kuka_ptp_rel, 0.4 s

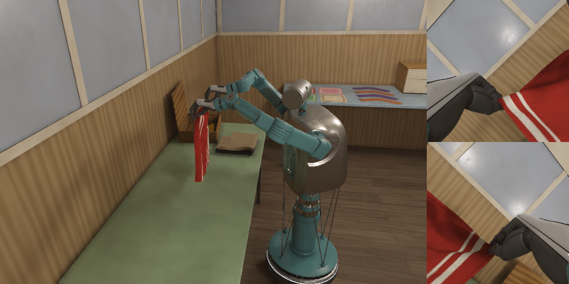R joints 147 28 -105 101 59 -89 88, 590 -156 482, 55 -19 -81, 77 -27 58, 0, tips 16 38 124, 21 49 125, 4 46 125. L joints 134 29 -97 83 66 -47 54, 669 73 482, 56 -19 -81, -76 26 -59, 0, tips 13 -45 124, 22 -48 125, 7 -50 125. Torso joints 253. Base. Camera 671 1556 1040, -6 -90 -43, -100 8 -3

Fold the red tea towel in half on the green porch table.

R: PTP_REL {A1 -1.62, A2 0.70, A3 -0.36, A4 1.14, A5 -0.81, A6 0.27, A7 1.30}
L: PTP_REL {A1 -1.44, A2 0.05, A3 -0.34, A4 0.49, A5 -1.05, A6 0.23, A7 0.48}
